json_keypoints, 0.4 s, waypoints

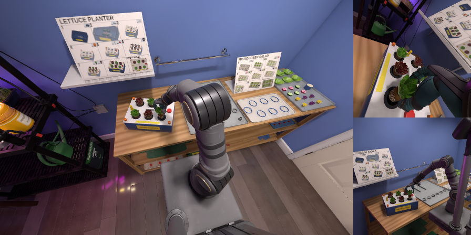R 485 136 940, -1 0 -100, 76 65 0, 51, tips 13 8 104, 20 71 105, 5 71 105. Base. Head -13 55. Camera 10 143 1516, 56 -13 -82, -23 -97 0
{"arm": {"points": [485.7, 135.8, 1060.2, 458.2, 113.4, 940.2, 512.0, 159.2, 940.1], "thumb": [13.0, 7.6, 104.4], "index": [20.2, 70.8, 105.3], "middle": [5.5, 70.8, 105.0]}, "base": [0.0, 0.0, 0.000], "head": [-0.231, 0.956]}

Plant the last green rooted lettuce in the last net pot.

{"arm": {"points": [486.3, 134.9, 1056.6, 465.8, 117.0, 936.4, 508.3, 153.3, 936.7], "thumb": [13.2, 17.1, 103.9], "index": [19.7, 66.2, 105.2], "middle": [5.5, 65.2, 104.2]}, "base": [-0.1, 0.2, 0.000]}
